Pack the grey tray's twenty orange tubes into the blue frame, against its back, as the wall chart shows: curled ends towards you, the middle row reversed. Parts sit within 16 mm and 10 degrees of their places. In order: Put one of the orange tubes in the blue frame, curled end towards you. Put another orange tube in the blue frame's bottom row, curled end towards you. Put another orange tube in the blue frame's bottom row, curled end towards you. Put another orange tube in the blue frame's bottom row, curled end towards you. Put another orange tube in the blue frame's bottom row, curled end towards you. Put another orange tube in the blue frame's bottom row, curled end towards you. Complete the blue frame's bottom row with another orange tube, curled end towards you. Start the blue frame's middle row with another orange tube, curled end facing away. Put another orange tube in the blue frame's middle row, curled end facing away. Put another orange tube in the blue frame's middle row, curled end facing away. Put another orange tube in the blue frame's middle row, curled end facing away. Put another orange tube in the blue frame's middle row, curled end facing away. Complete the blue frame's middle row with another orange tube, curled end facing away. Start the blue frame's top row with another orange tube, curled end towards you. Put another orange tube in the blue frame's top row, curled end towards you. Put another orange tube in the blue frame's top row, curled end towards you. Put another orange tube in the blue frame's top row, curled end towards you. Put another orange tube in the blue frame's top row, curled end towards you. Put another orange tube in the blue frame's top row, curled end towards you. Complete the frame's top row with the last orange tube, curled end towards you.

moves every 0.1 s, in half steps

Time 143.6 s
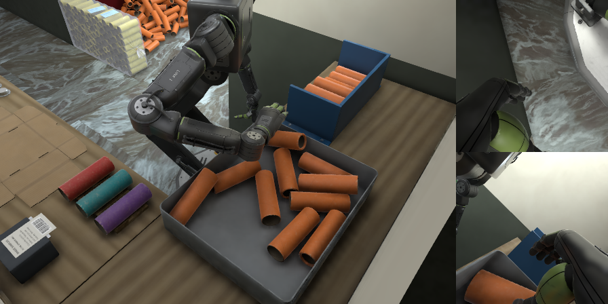C546 R535691466533579552527440575070t515505625i521589625m504590625r487590622l472592608e446654437 L522835636437572529426433507096t515512623i521394624m504394625r487393622l472396602e514711627

R505520497480522490500
R505550497484518491500
R506562500491510495500
R508556502
R507544506
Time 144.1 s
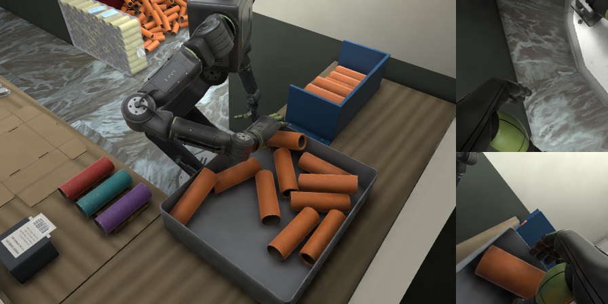C546 R537703466544582537533447578070t515505625i521589625m504590625r487590622l472592608e441658442 L522835636437572529426433507096t515512623i521394624m504394625r487393622l472396602e514711627

R507534506
R500518500
R493504490
R486498482
R485498479
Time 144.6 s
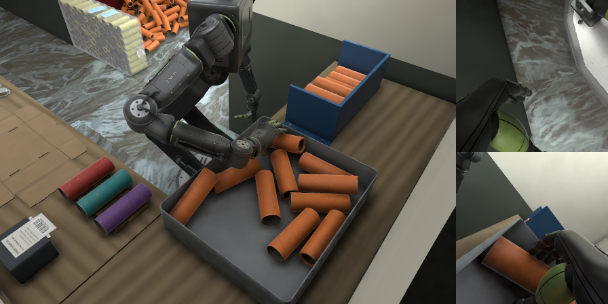C546 R535708464544582537533447578070t515505625i521590625m504590625r487590622l472592608e441659442 L522835636437572529426433507096t515512623i521394624m504394625r487393622l472396602e514711627

R489492487
R497484495
R510484509
R519492520
R518504524
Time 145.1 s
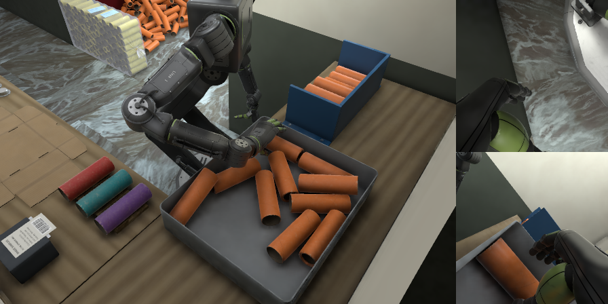C546 R535705464543582537533447578070t515505625i521589625m504590625r487590622l472592608e441658442 L522835636437572529426433507096t515512623i521394624m504394625r487393622l472396602e514711627

R515512519t500504500i500495500m500495500r500496500l500496501
R509520511t500511500i500488500m500488500r500489500l500488501
R505524504t500511500i500488500m500488500r500489500l500488500
R504518501t500501500i500499500m499500500r500494500l500495500
Rt500509499i500496500m500498500r500496500l500498500
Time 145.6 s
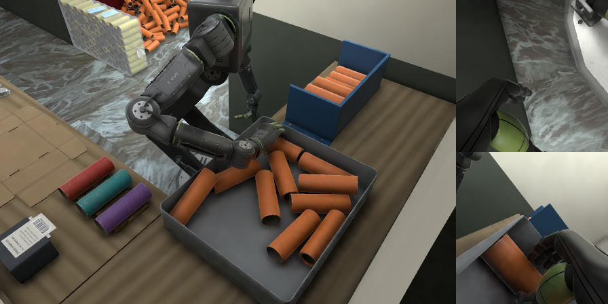C546 R537710466544582537533447578050t515514625i521578626m504579625r487579622l473579609e443659441 L522835636437572529426433507096t515512623i521394624m504394625r487393622l472396602e514711627

Rt500503500i500499500m500497500
Ri500499500m500495500
Rt500504500i500497500m500500499r500497500l500497500
Rt500499500i500498500m500499500r500499500l500500499
R502498501t500499500l500501500
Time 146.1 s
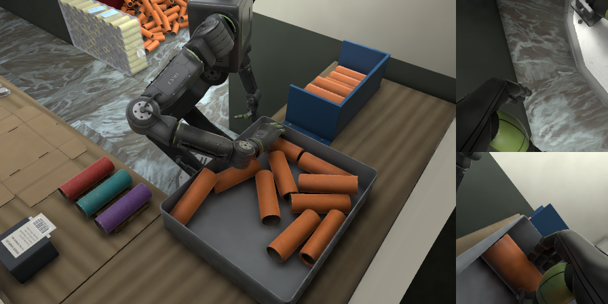C546 R537710466544582537533447578043t515519624i521577626m504578625r487576622l473577609e443659441 L522835636437572529426433507096t515512623i521394624m504394625r487393622l472396602e514711627

R504478499t500498500i500498500
R507452498
R507422498
R505400497i500501500e486484506
R504384501i500501500
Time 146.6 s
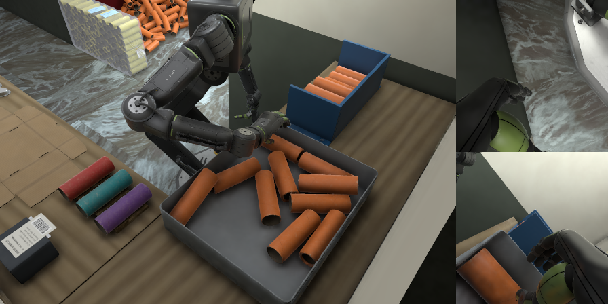C546 R538695465544582537533447578043t515517624i521576626m504576625r487576622l473579609e441656441 L522835636437572529426433507096t515512623i521394624m504394625r487393622l472396602e514711626

R507376506499500502500
R523384527496504507500
R544398552489508516500
R566430577485510525500e572446435
R580464593482512528500e615436422
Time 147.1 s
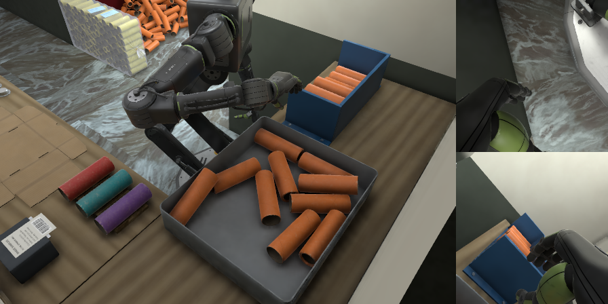C546 R546668475535589528543458580044t515517624i521576626m504576625r487576622l473579609e449645433 L522835636437572529426433507096t515512623i521394624m504394625r487393622l472396602e515711626

R585484599482512528500
R582492600482512526500
R579494597482512526500
R578496593484510527500e698432497
R580498593484508529500e698426527
